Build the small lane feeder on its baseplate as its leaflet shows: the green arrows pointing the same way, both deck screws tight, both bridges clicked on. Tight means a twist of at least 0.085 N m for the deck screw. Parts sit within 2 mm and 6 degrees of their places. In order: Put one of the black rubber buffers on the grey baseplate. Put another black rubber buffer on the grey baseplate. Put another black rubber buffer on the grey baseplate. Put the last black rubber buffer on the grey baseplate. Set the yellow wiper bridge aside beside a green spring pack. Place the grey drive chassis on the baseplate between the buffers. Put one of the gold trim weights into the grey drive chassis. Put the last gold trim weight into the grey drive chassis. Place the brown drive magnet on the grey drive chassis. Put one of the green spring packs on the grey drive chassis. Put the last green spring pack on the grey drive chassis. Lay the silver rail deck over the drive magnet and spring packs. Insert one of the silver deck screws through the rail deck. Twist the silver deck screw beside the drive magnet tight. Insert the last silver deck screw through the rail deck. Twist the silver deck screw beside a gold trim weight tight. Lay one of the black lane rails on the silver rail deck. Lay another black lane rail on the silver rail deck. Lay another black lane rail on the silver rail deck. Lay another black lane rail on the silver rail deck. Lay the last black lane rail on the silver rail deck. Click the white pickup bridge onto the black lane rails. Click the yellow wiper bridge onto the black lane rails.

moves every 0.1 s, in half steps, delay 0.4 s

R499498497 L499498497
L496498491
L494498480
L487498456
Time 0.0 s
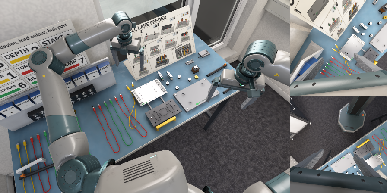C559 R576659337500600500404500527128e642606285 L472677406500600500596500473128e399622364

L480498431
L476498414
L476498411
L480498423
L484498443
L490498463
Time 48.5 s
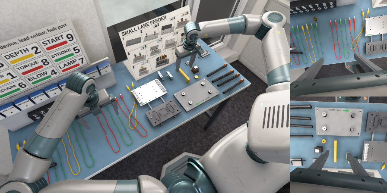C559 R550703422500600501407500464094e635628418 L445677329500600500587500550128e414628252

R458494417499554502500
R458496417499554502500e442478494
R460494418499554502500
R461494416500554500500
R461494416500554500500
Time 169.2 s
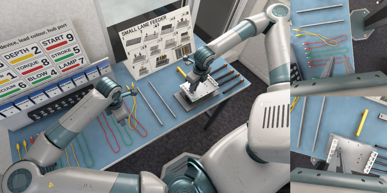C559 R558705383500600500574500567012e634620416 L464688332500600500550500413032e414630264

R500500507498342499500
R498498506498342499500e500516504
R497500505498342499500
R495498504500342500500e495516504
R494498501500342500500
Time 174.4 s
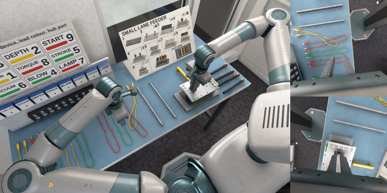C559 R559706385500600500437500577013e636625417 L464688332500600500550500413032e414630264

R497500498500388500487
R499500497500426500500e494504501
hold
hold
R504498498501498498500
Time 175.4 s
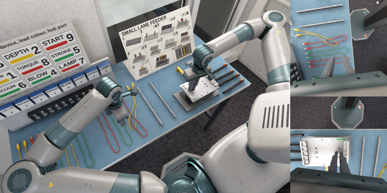C559 R557705386500600500406500465008e635628418 L464688332500600500550500413032e414630264

R509500496500652500500e507484497
R509500494500656500500e502484497
R509500494500658500500e502484497
R507500493500658500500e502482497
R505500492500658500500
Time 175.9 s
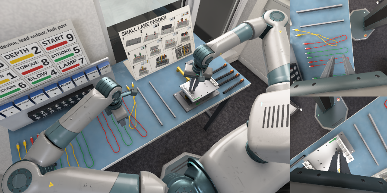C559 R558706386500600500405500533008e636627418 L464688332500600500550500413032e414630264

R503500492500658500500
R501500491500658500500e497484498
R500500493500658500500e490484496
R499500494502654501500
R499500494502638501500
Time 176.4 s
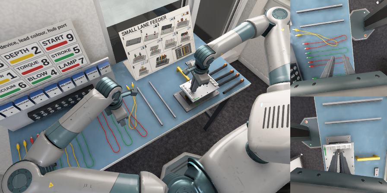C559 R559706385500600500482500598008e636624417 L464688331500600500550500413032e414630264

R498500496502612501510e492486497
R499500497500574500504
R501498498500536500500
R501498498500492500500
R503498499500452500500
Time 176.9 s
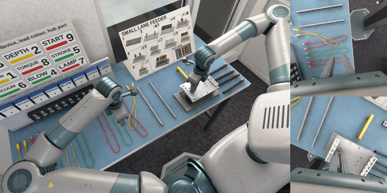C559 R558706383500600500574500568010e635621416 L464688331500600500550500413032e414630264

R506498502500408500500
R507498504500376500500e505518503
R506498506500356500500e505516503
R504498505500348500500e507516504
R501498506500344500500
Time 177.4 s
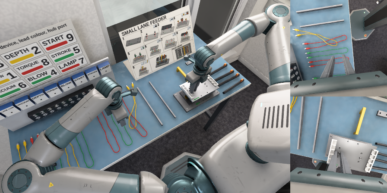C559 R558706383500600500579500561012e635620416 L464688332500600500550500413032e414630264

R501500506500342500500e504520505
R501500506500342500500
R498498506500342500500
R497498505500342500500e500516504
R497500505500342500500
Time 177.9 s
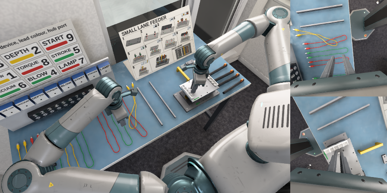C559 R559706385500600500495500600012e636623417 L464688332500600500550500413032e414630264

R496498502500342500500
R494498501500346500500e491516504
R496498500500364500500
R497500498500388500487
R499500497500426500500
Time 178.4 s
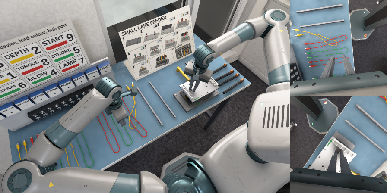C559 R558706386500600500410500544012e636626417 L464688332500600500550500413032e414630264

hold
hold
R504500498500498500500
R504500498500524500500
R506500499500554500500e501492498
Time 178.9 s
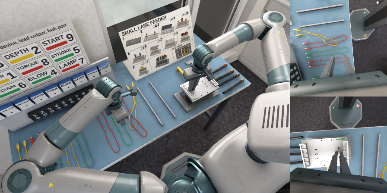C559 R557706386500600500405500468009e635629418 L464688332500600500550500413032e414630264

R508500498500594500500
R508500498500624500500
R509500496500644500500e502486497
R509500496500652500500e507482497
R509500494500656500500e507480497
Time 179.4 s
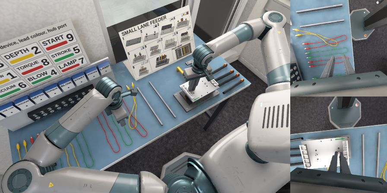C559 R557706386500600500402500479009e635629418 L464688332500600500550500413032e414630264

R509500494500656500500
R507500493500658500500
R504500493500658500500e499486497
R503500492500658500500e495484497
R501500491502658501500e495482497
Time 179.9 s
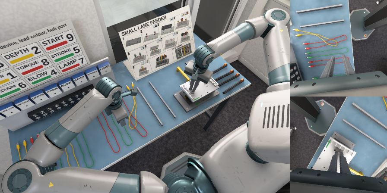C559 R559706386500600500427500569009e636626417 L464688332500600500550500413032e414630264

R500500493502658501500e489482495
R497500493502654501500
R498500496500636500500
R498500496500612500510
R499500497500574500504
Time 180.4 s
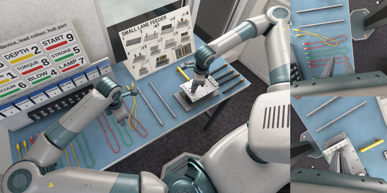C559 R559706384500600500524500597009e636623417 L464688331500600500550500413032e414630264

hold
hold
R501498498500506500500
hold
R503498499
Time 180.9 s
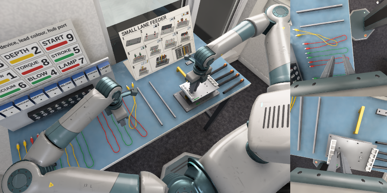C559 R558706383500600500586500551013e635620416 L464688332500600500550500413032e414630264

hold
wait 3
R503498499502474501500e497496498
R503498499502444501500
R504498500500404500500
R505498503500376500500
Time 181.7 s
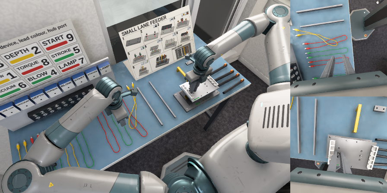C559 R558706383500600500588500548013e635620416 L464688332500600500550500413032e414630264

R506498506500356500500e505520503
R505498508500348500500e505516503
R503498507500344500500e505516503
R501498506500342500500
R500500504500342500500e504518505
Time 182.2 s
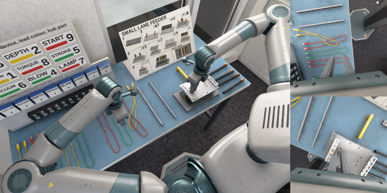C559 R559706384500600500562500579013e635621416 L464688332500600500550500413032e414630264

R497498505500342500500
R497498505500342500500
R495498504500342500500e497518505
R496498502500342500500
R494500501500346500500
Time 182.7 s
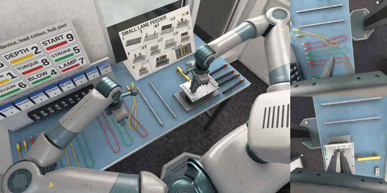C559 R559706385500600500464500593013e637624417 L464688332500600500550500413032e414630264

R496500500500364500500e491516504
R497500498500388500487
R499498497500426500500
hold
hold
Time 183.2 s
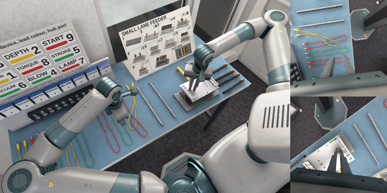C559 R558706386500600500401500514013e636628418 L464688332500600500550500413032e414630264

R504498498500498500500
R504498498500524500500
R506498499500554500500e501492498
R507498500500592500500
R508498498500622500500
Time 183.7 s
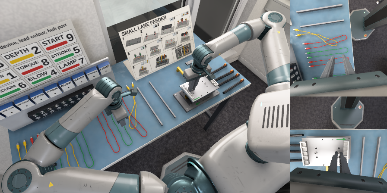C559 R557706386500600500407500464008e635629418 L464688332500600500550500413032e414630264

R509498496500642500500e507486497
R509498496500652500500e505484496
R508498495500656500500e505480496
R507498493500658500500e502484497
R505498492502658501500e499484497
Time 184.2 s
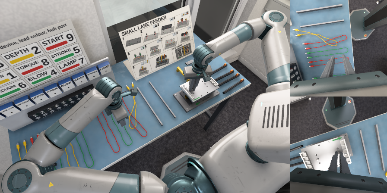C559 R558706386500600500400500503008e636628418 L464688332500600500550500413032e414630264

R505498492502658501500e499486497
R503498492500658500500e495484497
R501498491500658500500e490484496
R500500493500658500500e490482496
R498500492502654501500
